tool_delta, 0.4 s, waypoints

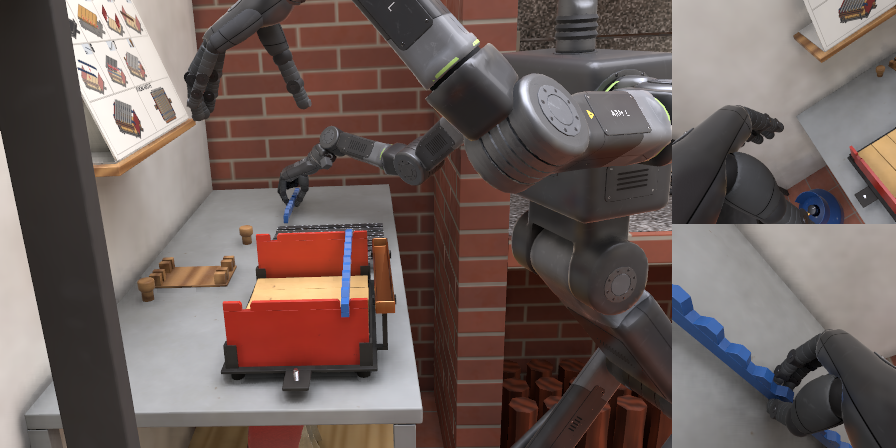R -151 511 1776, -17 97 17, -98 -17 1, 7, tips 16 33 124, 24 55 125, 7 54 126, -10 43 56, -22 42 51. L -102 96 764, 6 98 19, 99 -3 -14, 96, tips 15 12 123, 21 -106 124, 4 -106 125, -13 -107 122, -28 -104 102. Base. Camera 1364, -1 31 95, 100 5 0

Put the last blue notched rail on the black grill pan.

R497503483500500500493t501519493i498493497m499489495r500500500l501499500 L500500500 B500500500
